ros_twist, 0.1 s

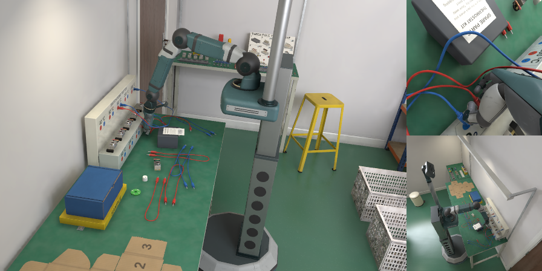R 582 -100 831, 29 -60 -74, -6 76 -64, 13, tips 17 27 106, 18 67 108, 6 43 73. Base. Camera -48 1718 1824, 15 -87 -47, -97 -21 8

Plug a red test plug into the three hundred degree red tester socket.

twist: {linear: {x: 0.000, y: 0.000, z: 0.000}, angular: {x: 0.00, y: 0.00, z: 0.00}}
gripper: {position: 0.013}
thumb: {thumb_x: 0.000, thumb_y: 0.000, thumb_z: 0.000}
index: {index_x: 0.000, index_y: 0.000, index_z: 0.000}
middle: {middle_x: 0.000, middle_y: 0.000, middle_z: 0.000}
cmd_vel: {linear: {x: 0.000, y: 0.000}, angular: {z: 0.00}}
